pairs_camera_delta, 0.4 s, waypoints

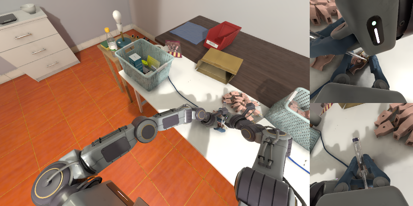R 370 43 567, -10 -41 91, 97 17 19, 5. L 358 121 557, 86 39 31, -21 85 -49, 38. Base. Camera 559, 0 -50 -87

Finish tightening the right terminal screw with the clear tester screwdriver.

R: position x=+6 y=+2 z=-1 rotation rx=+0.0 ry=+2.4 rz=+3.2 grip=-5 | L: position x=+0 y=+1 z=+1 rotation rx=+0.0 ry=-0.1 rz=+0.0 grip=-9 | base forward=+0 left=+0 turn_left=+0.0
